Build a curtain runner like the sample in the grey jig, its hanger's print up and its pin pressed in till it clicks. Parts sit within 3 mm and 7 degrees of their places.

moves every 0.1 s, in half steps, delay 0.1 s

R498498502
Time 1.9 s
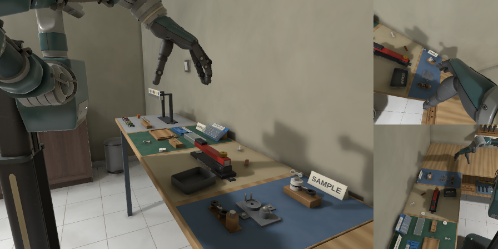C514 R497509390500600501598500520096t515488623i521606624m504606625r487607622l472604602e426481319

Rm500498500
Ri498500500m500481499r500489501l500498501
Ri496500500m500456485r500458494l502476507
Ri495500500m502446462r502437467l506446496
Rm502460457r503451448l507440468
Ri498500500m502484470l505463455
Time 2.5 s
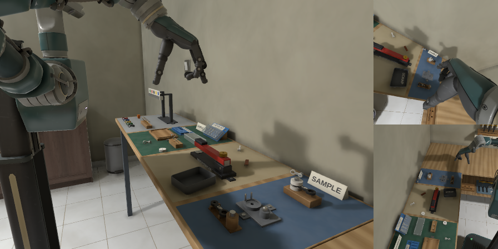C514 R497509390499600501598500520076t515488623i517605624m505552598r489549601l476561605e426481319

Rl501490466
Rm500499494l500500486
Rm500500496r500500498l500502495
Rm500500497r500501496l500501497
Re488492501
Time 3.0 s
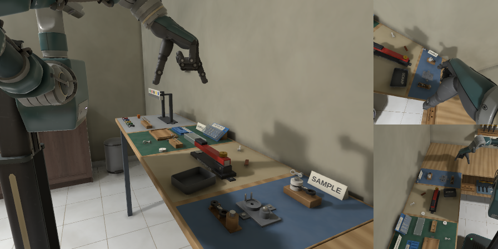C514 R497509390500600501598500520072t515488623i515606624m506544575r490540569l478539561e426481319

Rr500500498e482482503
R496504502t500504501i500497501r500500499e482488501
R496520500t500509502i500491502
R496544494t500511501i500489501
R497570488t500513500i500488500
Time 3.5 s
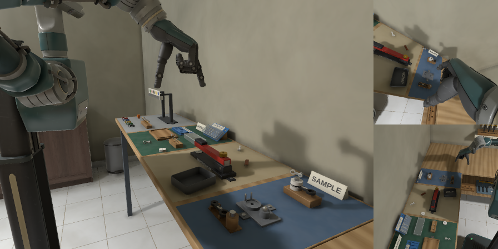C514 R496512389500600501598500520062t515494625i515599626m506544575r490540566l478539560e423478319

R497588484t500510500i500489500
R497592486t500511500i500488500
R497588492t500513500i500487500e535672487
R496590496t500511500i500494500e534692505
R498600496t501513499i501488499m500500498r500500499l501500499e514686521
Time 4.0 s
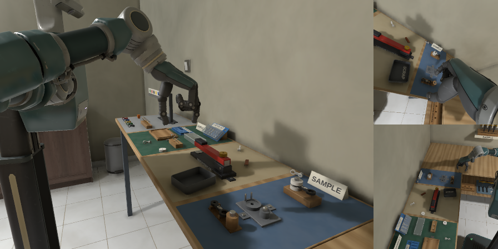C514 R496537385500600501598500520031t515515625i515578625m506544575r490540566l478539560e430518314

R503590510t500498500i500498500m500500499r500500499e504620522
R510564531t500499500i500499500r499500500e508516507
R515544543t499498500i499503500m500500501r500500501e520472500
R516538549498502500500e545514519
R519530568500502500500e574578550
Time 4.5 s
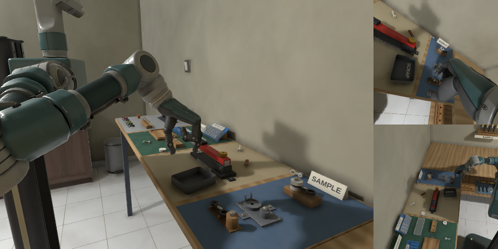C514 R498553391500600500598500520028t515517624i515576625m506544574r490540566l479539559e433528317

R522520584
R517514598
R506514607e590548587
R490514612e584514579
R478514611500502498500e579490572
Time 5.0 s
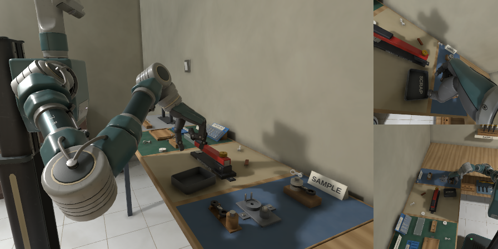C514 R503559414499600500598500519028t515518624i515576625m506544574r490540566l479539559e457547336

R468514608e575480572
R462514605e570474578
R454516603e568466583
R448516600500502500500e564464589
R441516596e557462597
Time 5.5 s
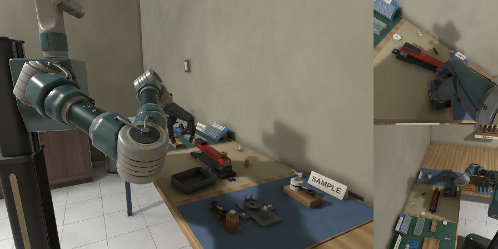C514 R494563442500600500598500518028t515518624i515576625m506544574r490540566l479539559e477542357

R435518591e551456602
R435518591e544452608
R441518596e535446617
R450518601500502500500e525440624
R460518605e515436621
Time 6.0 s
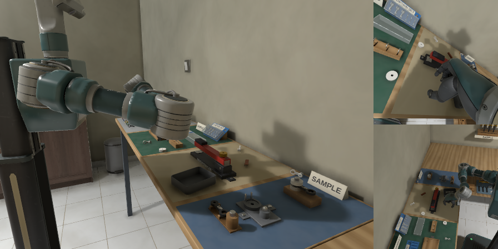C514 R479568467500600500599500517028t515518624i515576625m506544574r490540566l479539559e491530386

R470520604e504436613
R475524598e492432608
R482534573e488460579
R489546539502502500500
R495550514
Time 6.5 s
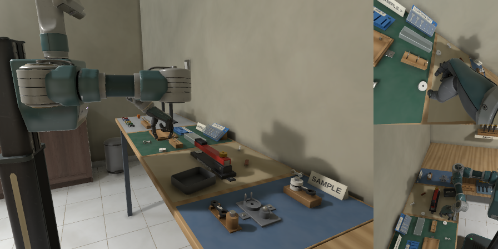C514 R473577491500600499599500515028t515518624i515576625m506544574r490540566l479539559e491516417

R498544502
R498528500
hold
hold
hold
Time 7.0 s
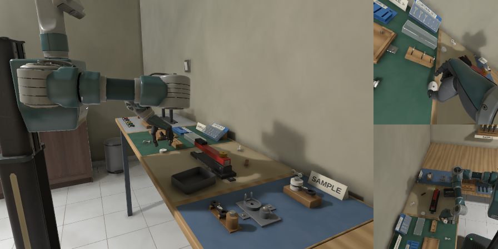C514 R473583491500600500599500515028t515518624i515576625m506544574r490540566l479539559e490520417

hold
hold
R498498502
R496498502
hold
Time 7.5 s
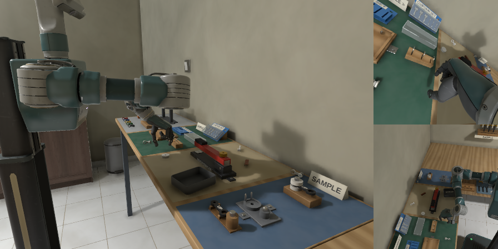C514 R472583491500600500599500515028t515518624i515576625m506544574r490540566l479539559e490520418

hold
hold
R503498488500494500500
R506496474500488500500
R511494455500480500500
R514494443500476500500
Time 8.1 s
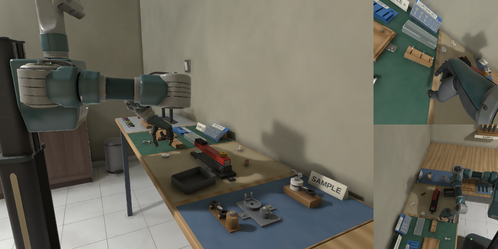C514 R473583488500600500598500519028t515518624i515576625m506544574r490540566l479539559e491518414

R515492435500474500500
R515494439500474500500
R509504459500482500500
R503514480498490500500
R498514496
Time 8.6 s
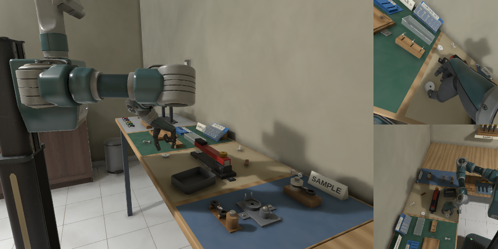C514 R477582473500600501592500540028t515518624i515576625m506544574r490540566l479539559e493514392

hold
R498500500
hold
R498500500
R498512498500500498500
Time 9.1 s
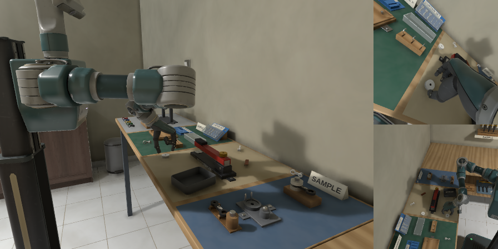C514 R477583473500600500591500541028t515518624i515576625m506544574r490540566l479539559e493514392

R498524496
R498526498
R498522500
R496514500
hold
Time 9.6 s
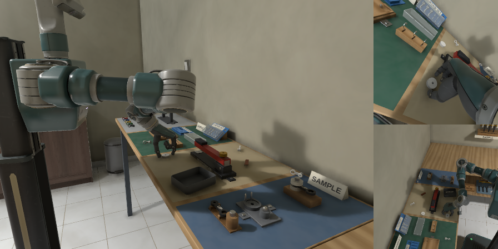C514 R477588472500600500591500541028t515518624i515576625m506544574r490540566l479539559e493517392

hold
Rt500503500i500498500
Rt500505500i500496500
Ri500496500
R500504502i500496500
Ri500496500
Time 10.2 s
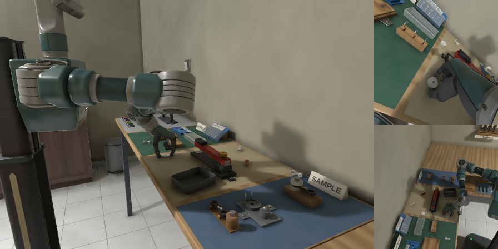C514 R477588472500600500591500541024t515520624i515573625m506544574r490540566l479539559e493517392

Rt501505500i500496500
Ri500496500
Ri500496500
Rt501506500i500496500
Ri500496500
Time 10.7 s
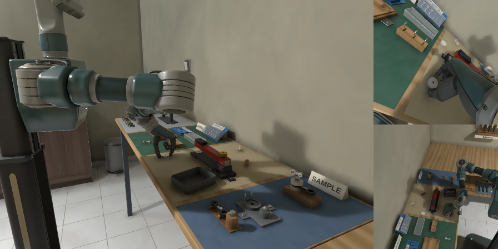C514 R477588472500600500591500541021t514520625i515567625m506544574r490540566l479539559e493517392

Rt501507500i500496500
Rt501508499i500496500
Rt501509499i500495500
Rt501505499i500499500
Rt501509498i501494498m500500499r500500499
Rt501515497i501490497m500500497r500500497l500500498
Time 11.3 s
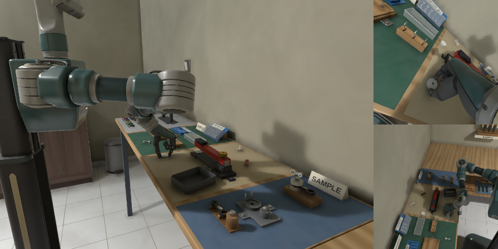C514 R477588472500600500591500541017t515521625i516563626m506544574r490540566l479539559e493517392

Rt502519496i502486495
Rm500500497r500500497l501500497
Rm500500497r500500497
Rm500500497r500500497l501501498
Rm500500497r500500497l500500498
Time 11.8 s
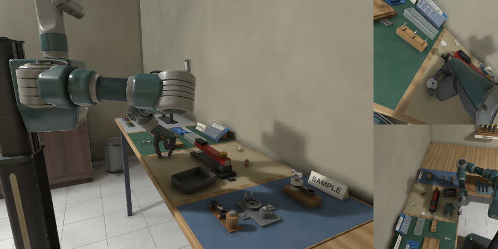C514 R477588472500600500591500541016t515522624i516562625m506544570r490540562l479539556e493517392

R500502500
R500486500m500500497r500500497l500500498
R500466500
R500440500t501517496m500500497r500501498l500501498
R503424492
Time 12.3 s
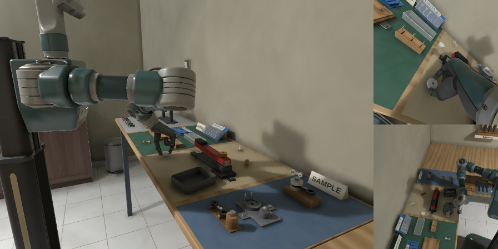C514 R477584472500600500591500541015t515523625i516563625m506544566r491540558l479540553e493515391

R520432471m500501498r499501499l500501499
R538452447
R554474426
R558490416t502516497m500500499r500501499l500501499
R563498412
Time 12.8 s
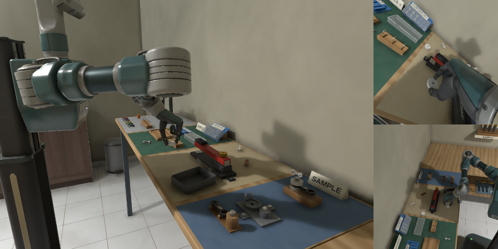C514 R486571459500600500591500541016t514523624i516563625m506545563r490541557l478541552e490505375

R563500414
R563500414t502516496r500502499
R563500412
R563498412
R563498412
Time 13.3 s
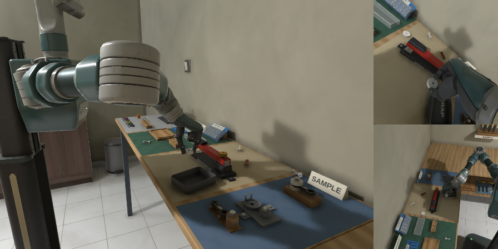C514 R503571436501600500591499541015t514524625i516563625m506545562r490543556l478542551e477505346

R563498412
R563498412
R563498412e451498458
R563498414
R563498414
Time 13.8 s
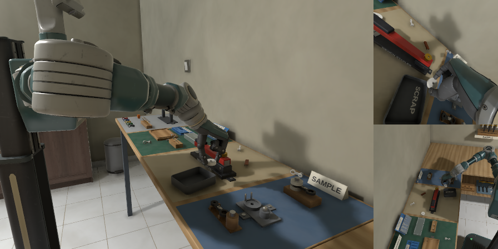C514 R520570412501600501591499541015t514524625i515563625m506545562r490543556l478542551e462506330

R561498412
R561496412
R561498414498500500500
R556510422
R547526435
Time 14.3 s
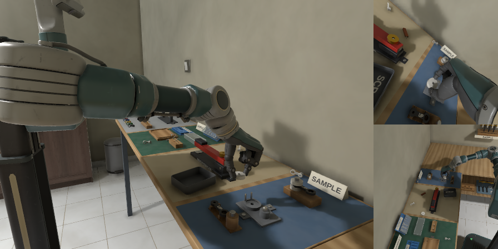C514 R537570389501600500591499541015t514524625i515563625m506545562r490543556l478542551e454507325

R529542458
R513548481
R502546496
R498538502e508502507
R496522502
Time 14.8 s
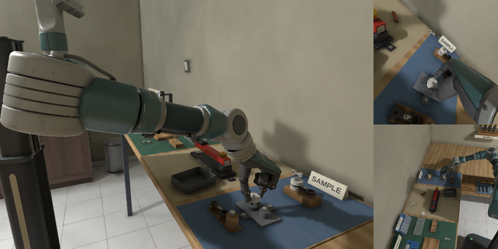C514 R543582381501600500591499541015t514524625i515563625m506545562r490543556l478542551e455510325

hold
hold
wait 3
R496498504
hold
hold
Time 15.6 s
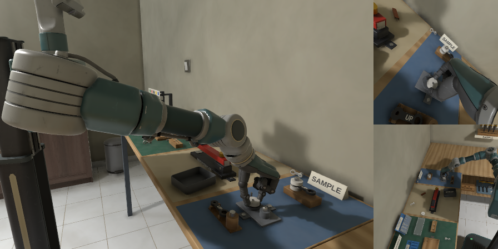C514 R543583381501600500591499541015t514524625i515563625m506545562r490543556l478542551e456510326

hold
R499500508502500500500
R499502512504502500500
R497504512
R496506506
hold
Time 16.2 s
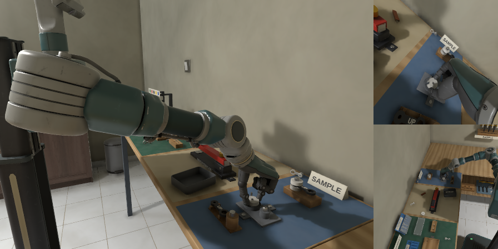C514 R543584383501600502592499540015t514524625i515563625m506545562r490543556l478542551e457510326

R498502500
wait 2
Rt501512498i501489497
Rt500504499i500496499
Rt500499500i500501500
Rt500499500i500502500
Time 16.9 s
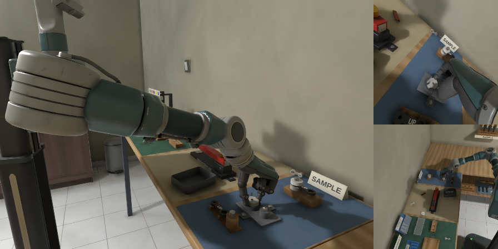C514 R543584383501600502592498540017t514522625i515563625m506545562r490543556l478542551e457510326

Rt500499500i500503500
Rt500499499i500504500
Rt501496500i500509501m500500502r500499501l500499501
Rt501497500i500508501m500499506r500499502
Ri500506500m500498507r500498506l501498505
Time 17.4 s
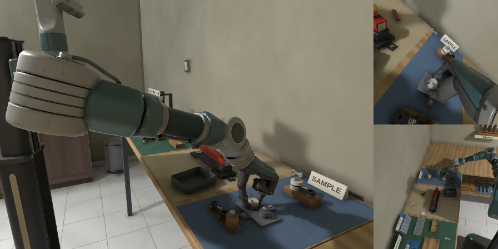C514 R543585383501600502592499540022t514519624i515568625m506545563r490543556l478542551e457510326

Rm500499507r500499504l501499504
Rm500500506r500499506l501498504
Rt500501500r500499505l501498503
Rt500503500r500498503
Rm500500501r500500502l500500502
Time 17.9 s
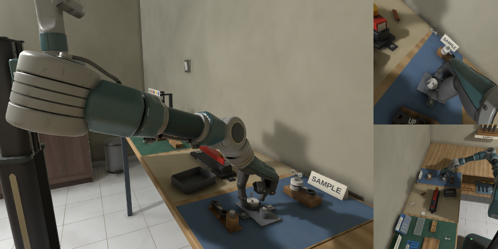C514 R543585383501600502592499540026t515518624i515574625m506543573r490541564l479538557e457510326

hold
R498496502
R498482502l500501501
R494464502t500503500i499498500
R478446498t500505500i499496500
R456442493t500505500i500496500
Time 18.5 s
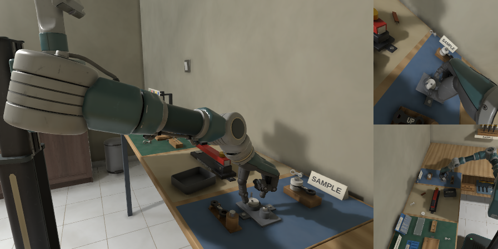C514 R543581383501600502592499540023t515521625i515573625m506543574r490541566l479539559e456510326

R429460485t500505500i500496500
R409486481498498502500i500496500
R411514481t500503499
R431530487t501508498i501493498m500500498r500500498l500500498
R460540493t500501500i500499500m499500500r500499500l501500500
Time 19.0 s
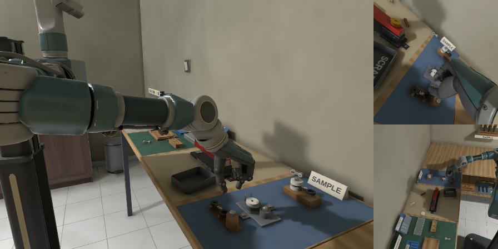C514 R525574379501600501591499541013t515527624i515568625m506543574r490541566l479539560e440511317

R484536499t500504499i500496499m500500499r500500499l500500499
R496522502t500508498i501492498m500500497r500500497l500501498
R498506502t500496501i500501501m500500501r500500501l500500501
hold
hold
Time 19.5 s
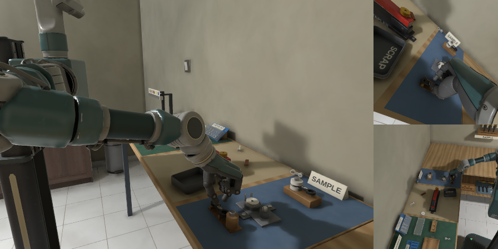C514 R520581378500600501591500541002t515535623i516561624m506543571r490540564l479539558e437512316

R498510502
R498522502
R498528500
R498522502
R498512502
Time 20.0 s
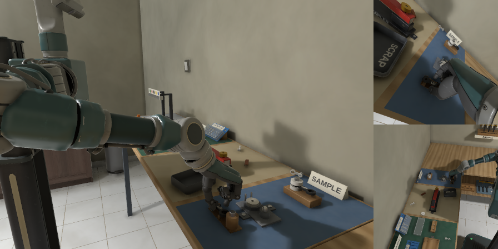C514 R520585378500600501591500541012t515527625i516566626m506543574r490540566l479539560e437513316

hold
hold
Rt500504500i500497500
Rt500506500i500495500
Rt500506500i500494500
Rt499505500i500494500
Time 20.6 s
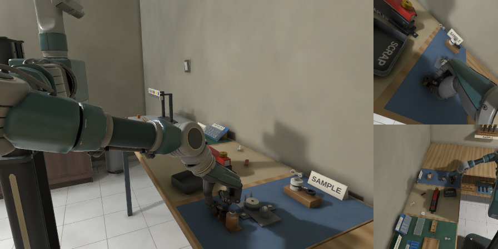C514 R520587378500600501591500541008t515530625i516564626m506543574r490540566l479539560e438513316

Rt500505500i501494500
Rt500505500i501494500
R496500502t501504498i501495498
Rt501509497i501490496m500500498r500500498l500500498
Rt501514495i502486494m500500497r500500497l501500497
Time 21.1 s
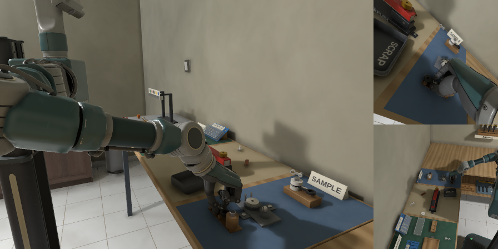C514 R520587378500600501591500541001t515535625i516558626m506543574r490540566l479539560e438513316

Rt501515495m500500497
Rt502516495i503486495m500500497r500500497l501501497
Rt502515495m500500497r500500497
Ri502486495m500500497l500500498
Rm500500497r500500497l500500498
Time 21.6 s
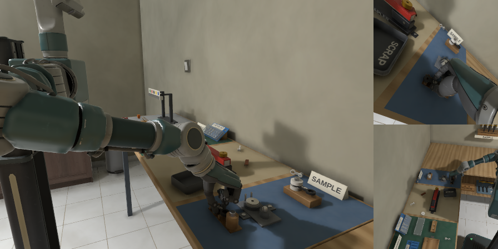C514 R520587378500600501591500541000t515536624i517557626m506544570r491540562l479540555e438513316

hold
R498496502m500500497r500501497l500501498
R498480502
R502460502m500500497r499501498l500501498
R514440503
